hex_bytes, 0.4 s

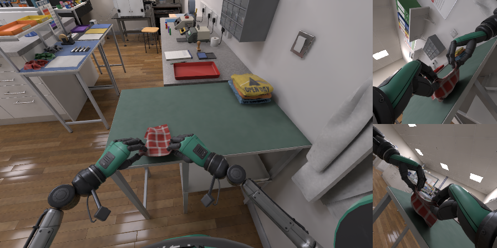R -47 444 297, -64 62 45, -51 -78 36, 0, tips 16 43 123, 22 55 125, 4 53 124, -13 49 122, -28 51 109. L -150 438 284, 44 67 60, -40 74 -54, 0, tips 15 -42 122, 20 -57 124, 4 -56 124, -13 -53 122, -28 -55 109. Base. Head -8 45. Camera 1423, 0 72 69, 100 0 0

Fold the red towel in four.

6F695379699377A86FFFF8008008008008008008008008008008008008008008007826637F27127DD7C2FFF800800800800800800800800800800800800800800800800800800800800
